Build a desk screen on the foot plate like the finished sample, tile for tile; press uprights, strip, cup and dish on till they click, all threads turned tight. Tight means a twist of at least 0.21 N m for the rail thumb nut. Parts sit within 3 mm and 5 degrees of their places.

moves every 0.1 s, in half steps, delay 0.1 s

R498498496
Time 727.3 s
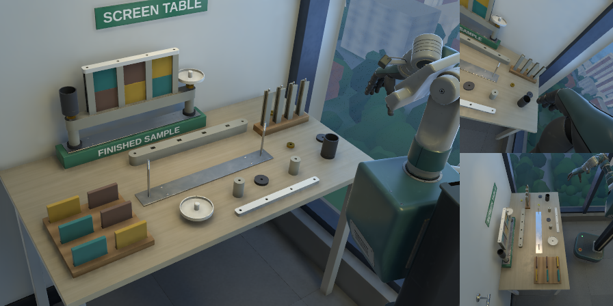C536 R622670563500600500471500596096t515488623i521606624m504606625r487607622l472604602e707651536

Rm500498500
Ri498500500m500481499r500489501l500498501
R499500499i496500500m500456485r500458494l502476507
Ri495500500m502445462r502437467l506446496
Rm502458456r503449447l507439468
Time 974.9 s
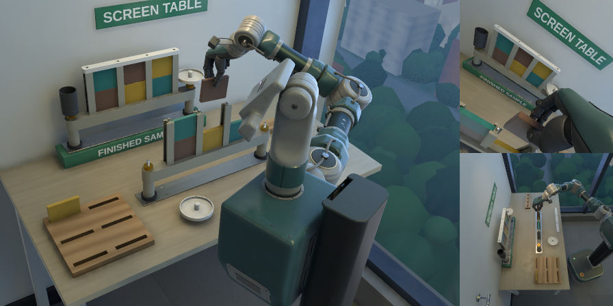C536 R504678589491600498443496582007t515536624i524557626m506558625r490542556l478542551e596664550

hold
hold
hold
R501502496
R501506493499500499500
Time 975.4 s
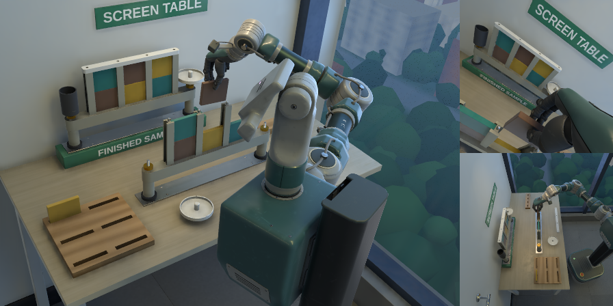C536 R504679589491600498443496582007t515536624i524557626m506558625r490542556l478542551e596665550

R501510493
R501510493
R501510493501500499500
R500508492
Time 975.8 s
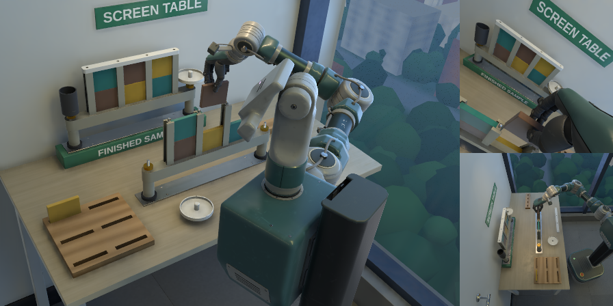C536 R504681589491600498443497582007t515536624i524557626m506558625r490542556l478542551e597665549

R498506493
R498504496
R500506497499500501500
R501506499
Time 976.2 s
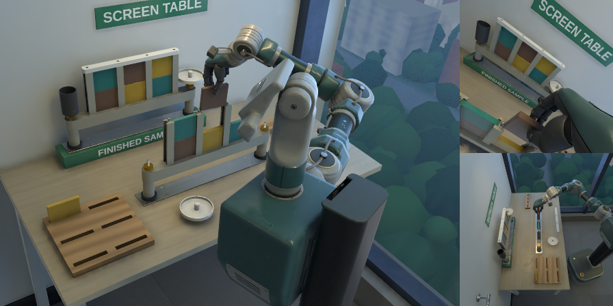C536 R504683588492600498443497582007t515536624i524557626m506558625r490542556l478542551e597665549

R504504498500500500500
R501502499503500497500
R497504494505500494500
R494508492505500491500
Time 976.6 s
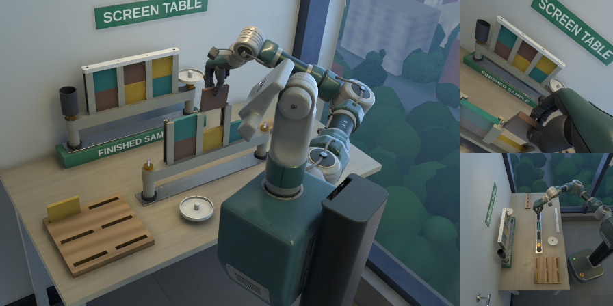C536 R505684589492600498443497582007t515536624i524557626m506558625r490542556l478542551e597666549

R494510492504500493500t501518494r500501500
R497508494504500496500e501494499
R500504494
hold
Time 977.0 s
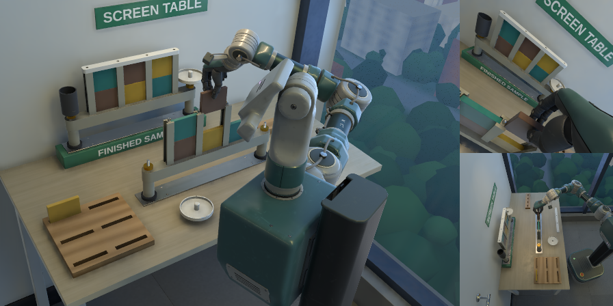C536 R504687588497600501443497582007t515536624i524557625m506558625r490543556l478542551e596665550

hold
hold
R500522497
R500548497499502499500
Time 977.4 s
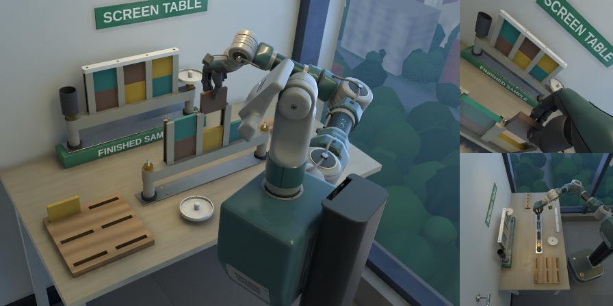C536 R504687588497600502443497582007t514536624i524557625m506558625r490543556l478542551e596665550

R500564497
R498566496
R501552496
R501534496
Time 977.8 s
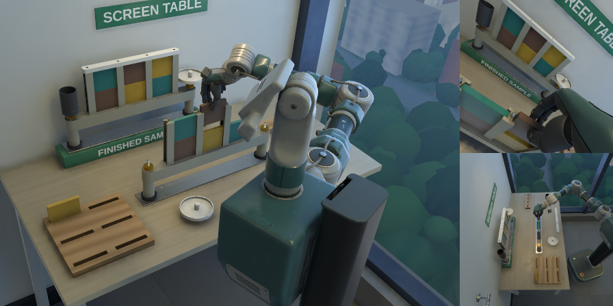C536 R504699588498600501444498583007t514536625i524557625m506558625r490543556l478542551e598667549

R501516496
hold
hold
Rt501509497i499495498m500496498
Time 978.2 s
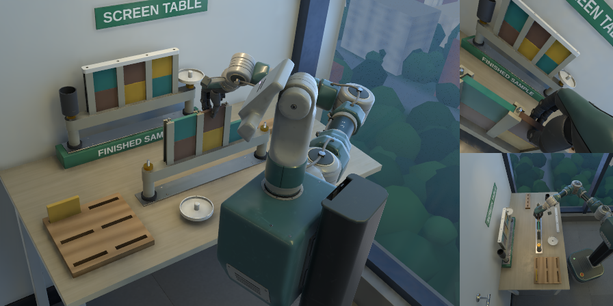C536 R504703588498600501444498583007t514536624i524558626m506558625r490543556l478542551e599668549

R500498497t500499500i500499500m500499500
R500496497i500501500m500501500
Rt500498500i500501500m500501500
R501494496t500498500i500502500m500502500
R501492496t500498500i500503500m500503500
R500484497t500494500i500507500m500507500r500498503l501498502
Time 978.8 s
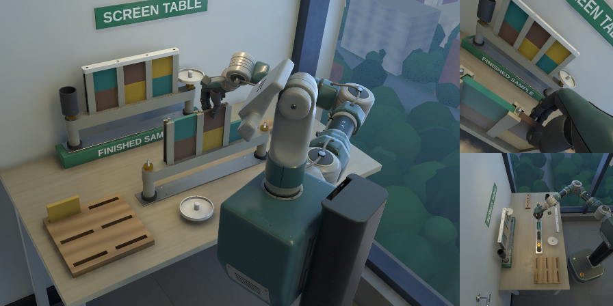C536 R504703588498600501444498583012t514533625i524560626m506560626r490543556l478542551e599668549

R500470497t500499500i500502500m500502500r500497504l500499503
R496444496t501495500i500505500m500504500r500498507l501498506
R491420492t501497500l500499504
R468418476r500499503
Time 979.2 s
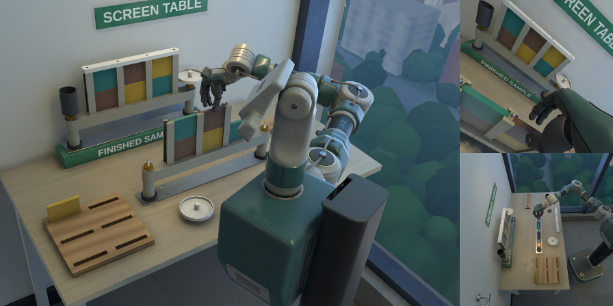C536 R503694588498600501444498583021t515529625i524565626m506565626r490540562l478540555e597667549

R443434461r500500502l500500502
R420470448r500500502e436476520
R413504441r500500502
R411524440r500500502l500500501
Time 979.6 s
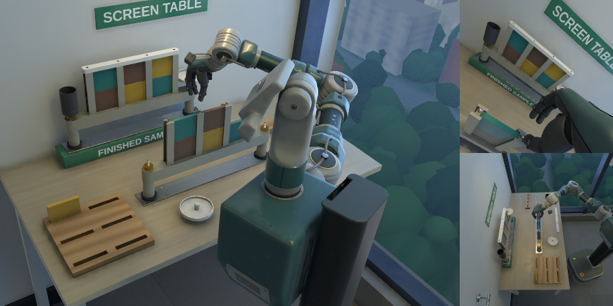C536 R490684580498600501443498582025t515527625i524567626m506567626r490540565l478540558e586662553

R411532440
R411534440
R411532437l501499501
R412530439
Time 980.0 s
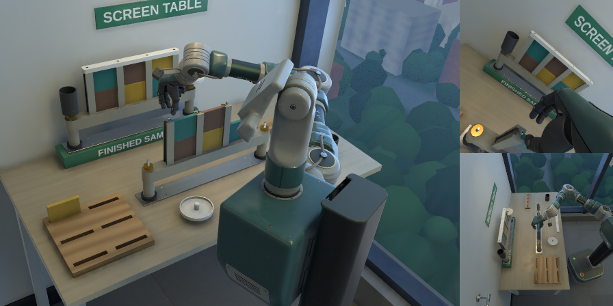C536 R471691568498600501444498583025t515527625i524567626m506567626r490540566l478540559e569661556

R411530440
R411532440
R411532440
R412532439
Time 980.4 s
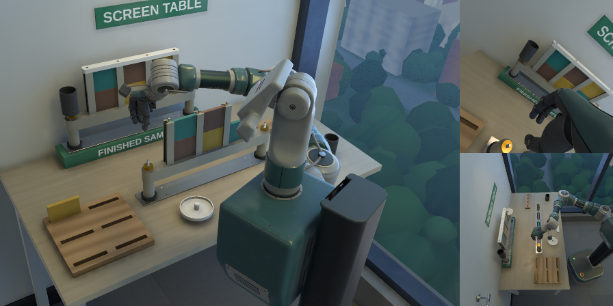C536 R455697557498600501444498583025t515527625i524567626m506567626r490540566l479539559e550662555

R411532440
R411532440
R411532440
R414532440
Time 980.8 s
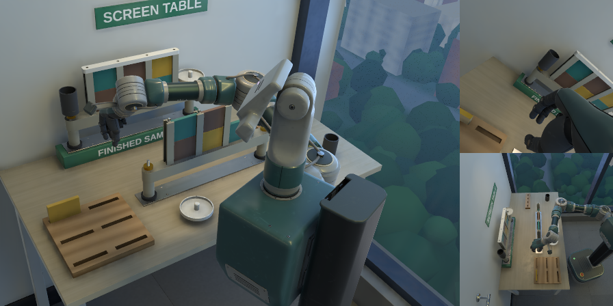C536 R433705544498600501444498583025t515527625i524567626m506567626r490540566l479539559e529663549

R414532440
R415538441501498501500
R417544443
R426558451
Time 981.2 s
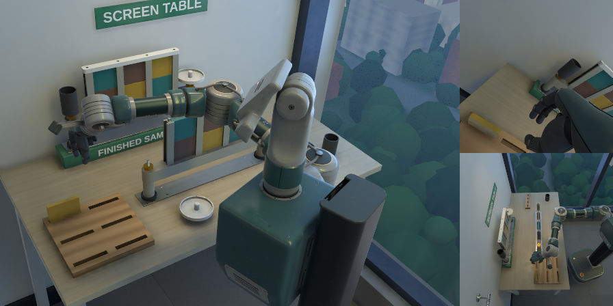C536 R415712532499600502443498582025t515527625i524567626m506567626r490540566l479539559e511666539

R437574456
R453588468
R469592477
R485578486
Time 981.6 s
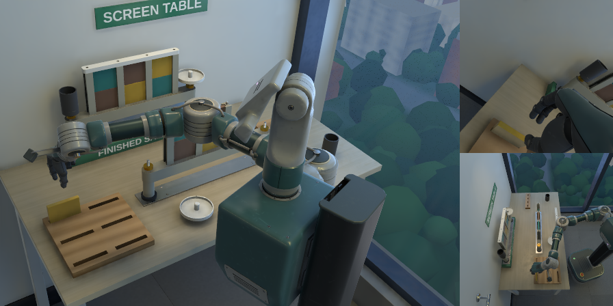C536 R402729524499600502443498582025t515527625i524567626m506567626r490540566l479539559e498674527

R495554493
R501528499
hold
hold
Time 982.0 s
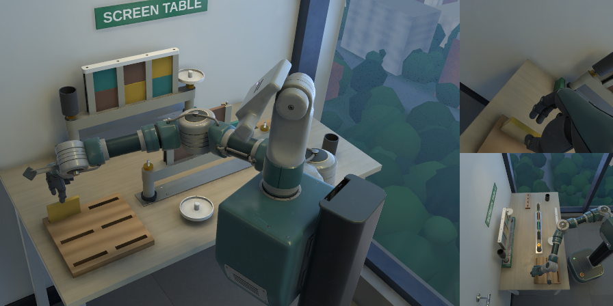C536 R401739524498600502443497582025t515527625i524567626m506567626r490540566l479539559e496680523

hold
R500512500
R500528503
R501540501503500500500
R501540499t500504500i500496500m500496500
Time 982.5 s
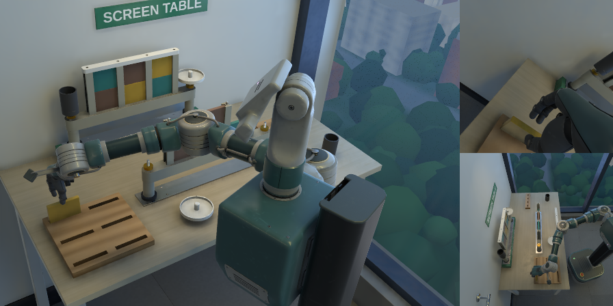C536 R401742524498600502443497582025t515527625i524567626m506567626r490540566l479539559e496682523

R501532499t500506500i500493500m500494500
R501520499
R501510499t500505500i500493500m500494500
Rt500505500i500493500m500494500
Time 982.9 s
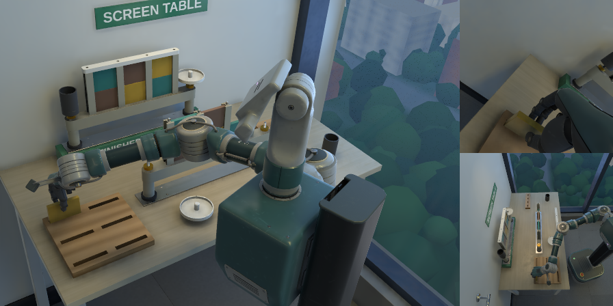C536 R401748524498600503443496582017t515531625i524562626m506562626r490540566l479539559e496685522

R501502499t500505500i500493500m500494500
Rt500502499i500497499m500498499
Rt500509497i499495498m500497498r500500499l500500499
Rt501516494i498493496m500495496r500500497l500500498
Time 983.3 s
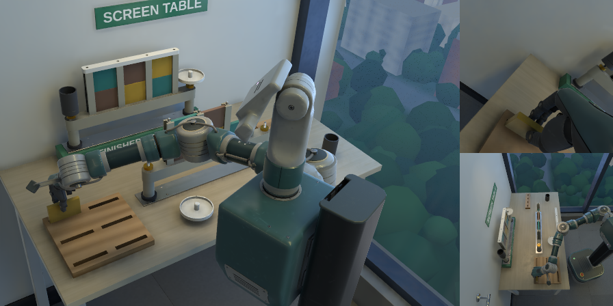C536 R400749525498600503443496582009t515533625i524557627m506557626r490540566l479539559e496685522

Rt502519493i498491496m500492496l501500497
Rr500500497
R501496499i498490497r500500497l501501497
R501476499r500500497
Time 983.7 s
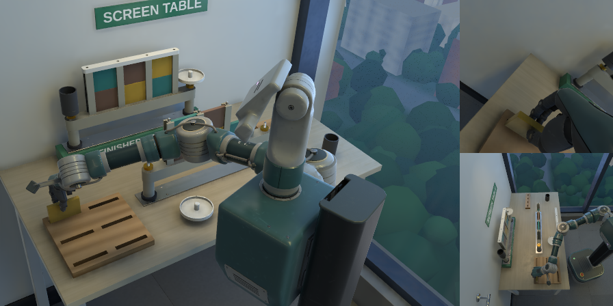C536 R401749525498600503443496582007t515535624i524557626m507557625r490540563l479539557e496685522

R500450497r500500497l500500498
R500420497i497490496r500500497l500500498
R503402497
R501388499499500501500r500501497l500501498
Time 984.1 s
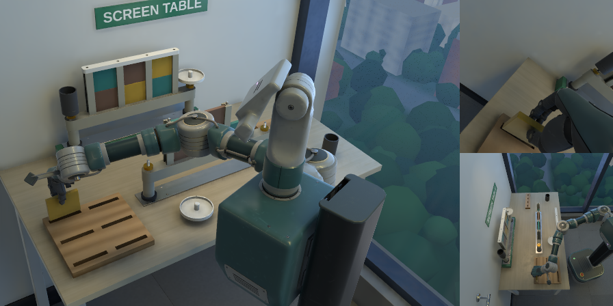C536 R400740524498600503443496582007t515535624i524557626m507557625r491540560l479539554e496681523

R500386497
R501384499
R503386497r499501499l500501499
R509386502
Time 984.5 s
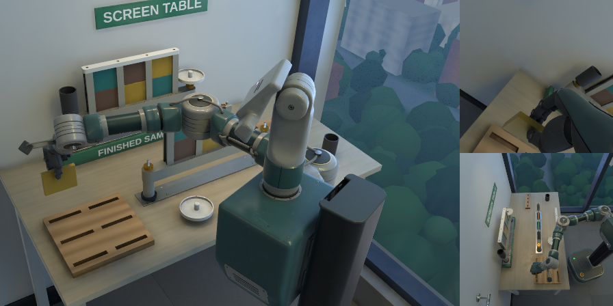C536 R401720524497600503443496582007t515535624i524557626m507557625r491541557l479540552e497668525

R519388509499500501500
R538396521r500501499l500501499e531456526
R555410534e547468540
R574432546
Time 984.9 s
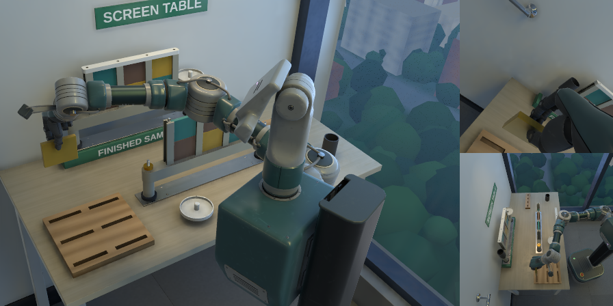C536 R403696526496600502443496582007t515535624i524557626m507557625r490542557l478541551e501657528

R586452554
R593466558499500501500
R593476558
R596480558
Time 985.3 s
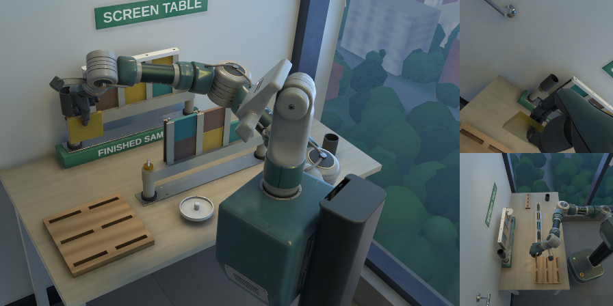C536 R419683536496600502443496582007t515535624i524557626m507557625r490542556l478542551e517653541

R594480557
R594480557
R593480558500500500500
R595478560
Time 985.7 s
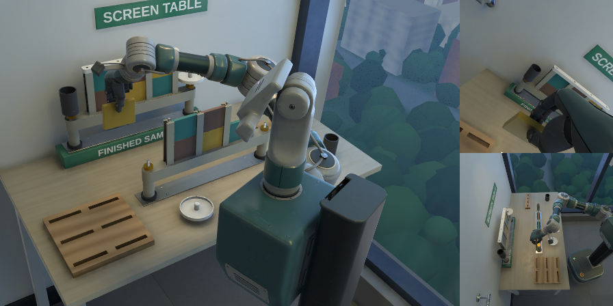C536 R442678551495600501443496582007t515535624i524557626m507557625r490542556l478542551e536653550

R595478560
R595478560500500500500
R595480560
R596478558
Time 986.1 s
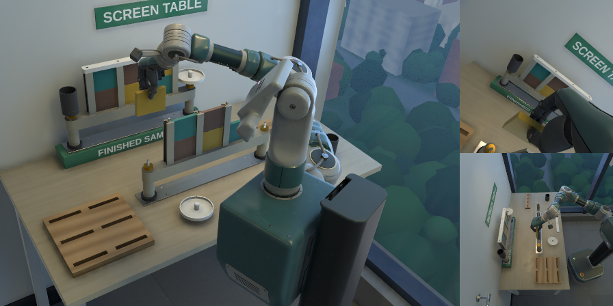C536 R462674564494600501443496582007t515535624i524557626m507557625r490542556l478542551e557655555

R594480557499500501500
R593478558
R595478560
R595478560
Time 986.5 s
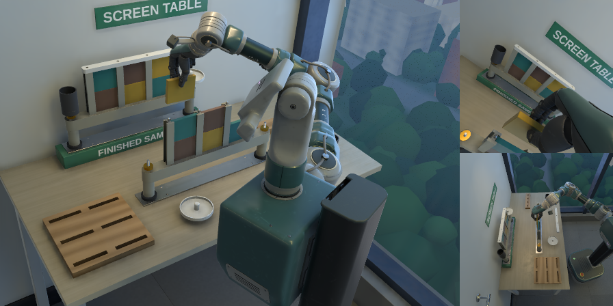C536 R480671575493600500443496582007t515535624i524557626m507557625r490542556l478542551e575658555

R596480558
R596480558
R595480560500502500500
R593486558t503517494m498491496r500501500
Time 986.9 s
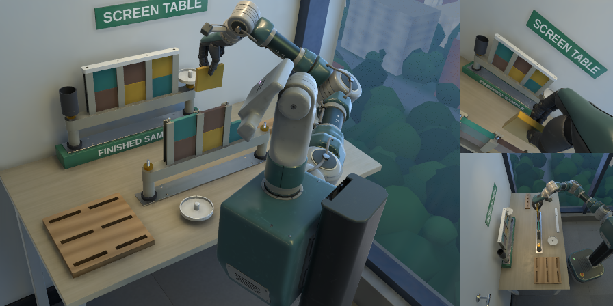C536 R503666589493600500443496582007t515535624i524557626m507557625r490542556l478542551e589660552

R592500557499500501500
R578532548
R560562536
R535566518m500493497
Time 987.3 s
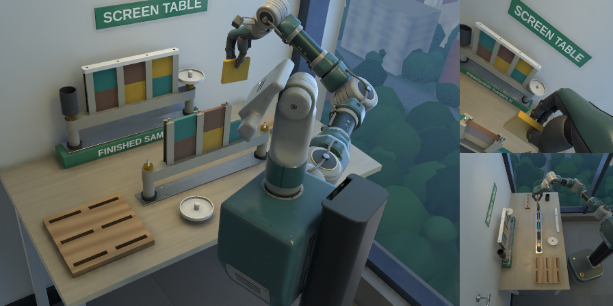C536 R521667602492600499443496582007t515535624i523557626m505557625r490543556l478542551e600664548

R514554505
R501530496
R498510496
R500498497
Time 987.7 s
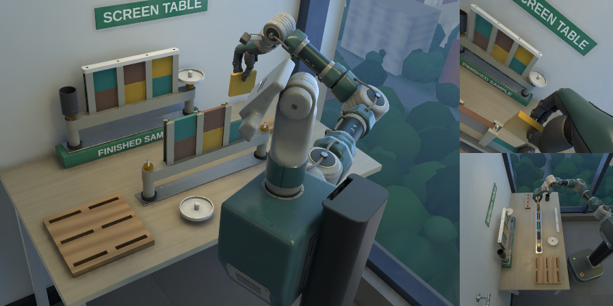C536 R526679604492600499443496582007t515535624i523557626m506557625r490543556l478542551e606667545

hold
hold
R500502494
R500506494500498500500
R501510493
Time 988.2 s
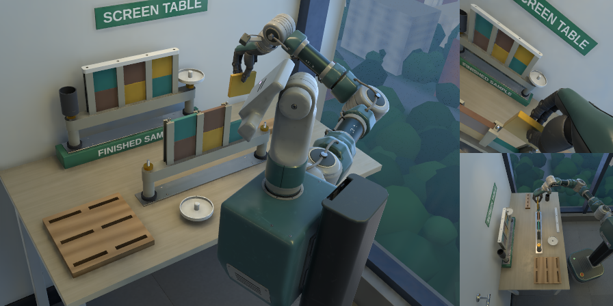C536 R526680604492600499443496582007t515535624i523557626m506557625r490543556l478542551e606667544

R501510493500498500500
R500510494
R500510494500498500500
R500508494
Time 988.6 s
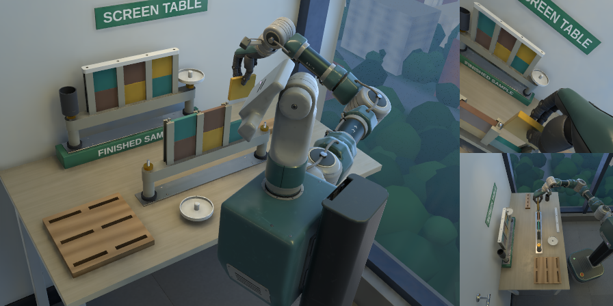C536 R526682604492600499442497581007t515535624i523557626m506557625r490543556l478542551e607667544

R500504494
R498504496
R500506497500500503500
R503506500
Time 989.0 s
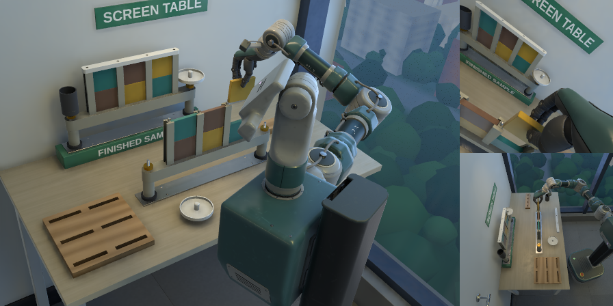C536 R526684603492600499442497581007t515535624i523557626m506557625r490543556l478542551e608668544

R504502498501500499500
R500502494503500494500
R494506492507500493500
R494510492507500493500
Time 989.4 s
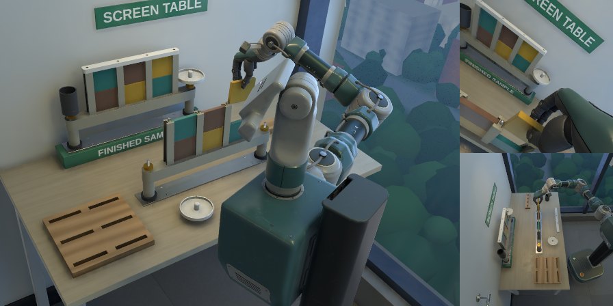C536 R526684604493600499442496581007t515535624i523557626m506557625r490543556l478542551e608668543

R497508494
R498504496503500497500
R498502496501500499500
Rt501517494
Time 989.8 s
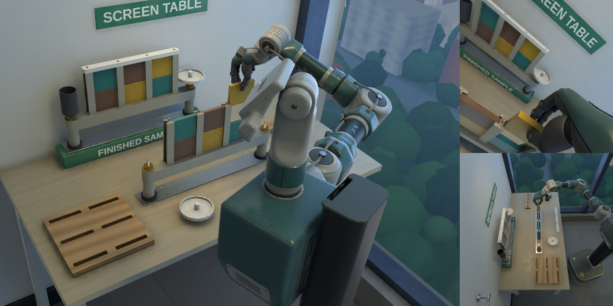C536 R525687603497600503441496581007t515535624i523557626m506557625r490543556l478542551e608668543

hold
hold
R501516496
R501542496
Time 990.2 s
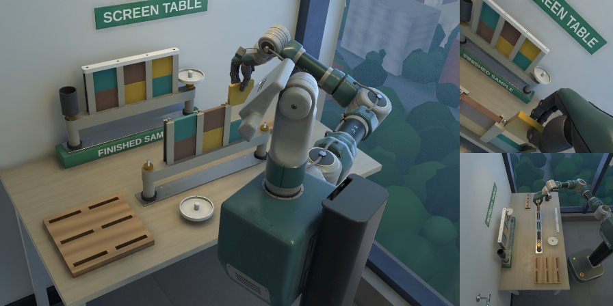C536 R525687603497600503441496581007t515535624i523557626m506557625r490543556l478542551e608668543

R500562497
R498566496
R500554494
R501538496
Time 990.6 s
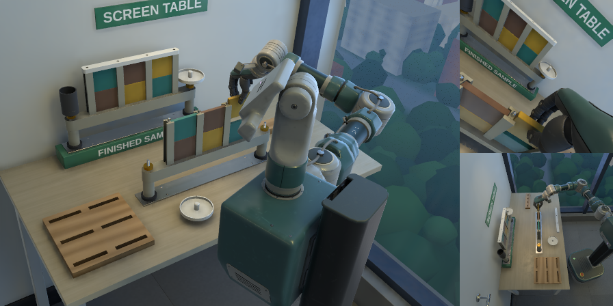C536 R525700603497600502442496581007t515535624i523557626m506557625r490543556l478542551e611669542

R498520496
R498508496
hold
hold
R500498497t501510497i499494498m500495498
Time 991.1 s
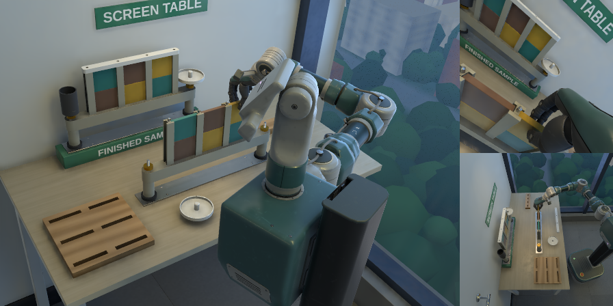C536 R525703603497600503442496581007t515535624i523557626m506557625r490543556l478542551e612669541

Rt500502500i500499500m500499500
R501496496t500499500i500501500m500501500
Rt500499500i500502500m500502500
R500494497t500498500i500502500m500502500
R500492497t500498500i500502500m500502500
R500482497t500494500i500507500m500507500r500499502l500499502
R501470496t500499500i500502500m500502500r500499504l500499503
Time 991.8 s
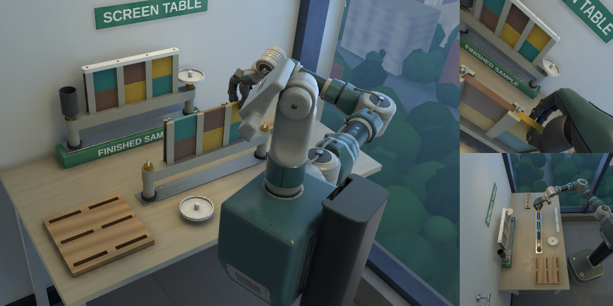C536 R525703603497600503442496581013t514532625i524560626m506560626r490543556l478542551e611669541

R508448488500500500500t500495500i500506500m500506500r500497505l501498506
R519436479t501491500i500509500m500509500r500499506l500499503
R541468459i500510499m500510499
R561518439r500501503l500500502
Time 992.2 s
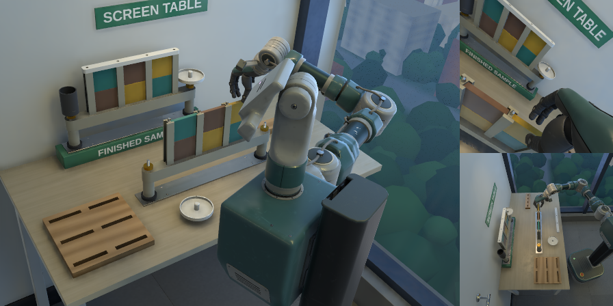C536 R526695602497600502442496581022t514528625i524565626m506565626r490541560l478540555e612669541

R574548432499502499500r500500502
R572554430t500499500
R569556431r500499501l500500502
R568558432500500500500r500499501
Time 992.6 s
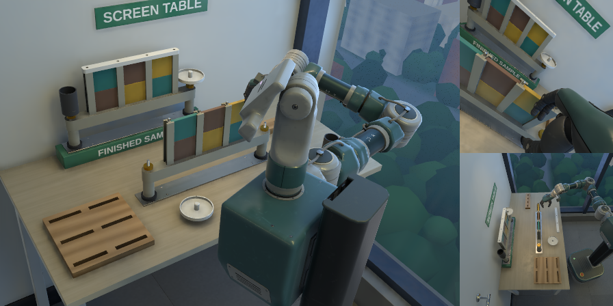C536 R539699590497600502442496582038t515520625i524574625m506573625r490541565l478540557e627669528

R567560434
R564566436l501499501
R557576444
R546586453499502499500
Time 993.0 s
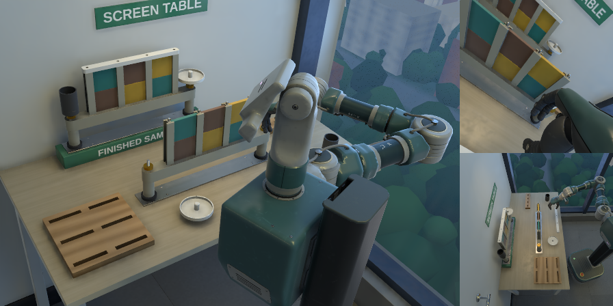C536 R553712576497600503442496582039t515520625i524574625m506574625r490540566l478540559e639666509

R535596465
R523602475
R514606485
R504602493
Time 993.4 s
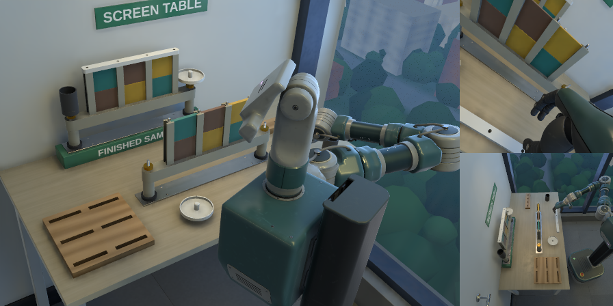C536 R563733566498600502443497582039t515520625i524574625m506574625r490540566l479539559e643665500

R498582496e502606486
R497556497e505604477
R496532496e500560489
hold
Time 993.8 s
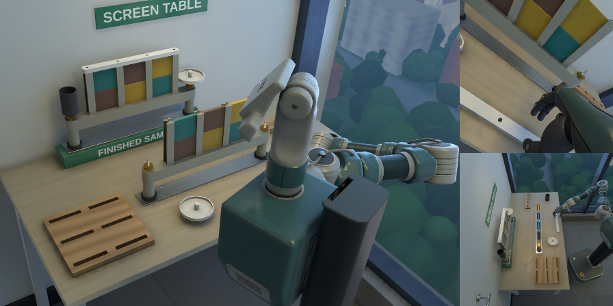C536 R563751566497600502443497582039t515520625i524574625m506574625r490540566l479539559e643679499

hold
hold
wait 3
R497500500
hold
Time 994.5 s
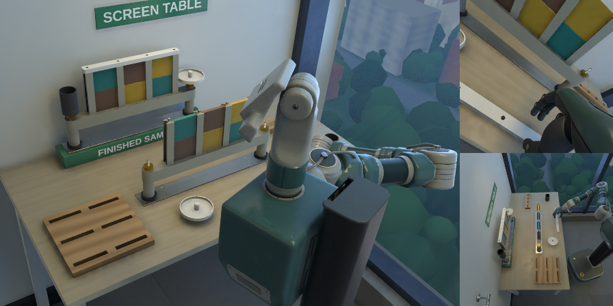C536 R563752565498600502443497582039t515520625i524574625m506574625r490540566l479539559e643680499

R497500500
hold
hold
R496518499
R496536499
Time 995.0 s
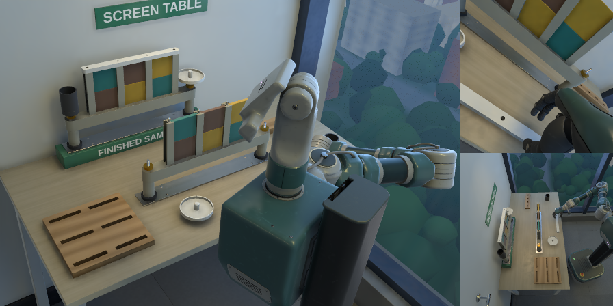C536 R563753566498600502443497582039t515520625i524574625m506574625r490540566l479539559e643680499

R497544500
R500542500t500503500i500498500m501498500e493522507
R499530499t500506500i500496500m501496500e496522502
R499518499i500496500e497510503
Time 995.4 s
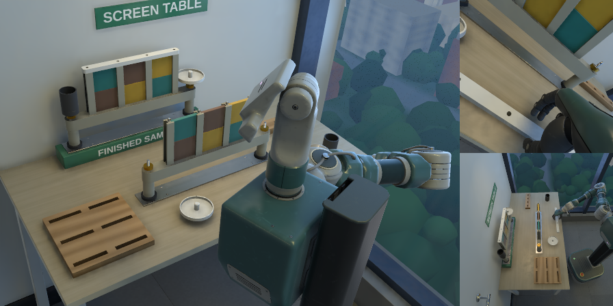C536 R563762566498600502443497582036t515521625i524573625m506573625r490540566l479539559e641683502

R499510499t500505500i500496500m500496500
R499506499t500505500i500496500m500496500
Ri500496500m500496500
R499502499t500505500i500496500m500496500
